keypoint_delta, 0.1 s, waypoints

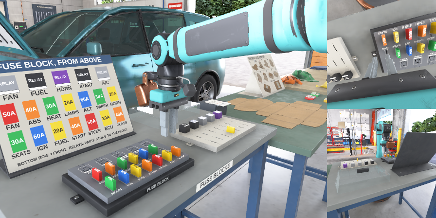R 18 265 684, 0 100 0, -68 0 -73, 24. Camera 354, 0 28 96, 100 -1 0

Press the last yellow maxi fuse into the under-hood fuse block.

R539500529500499502501499501
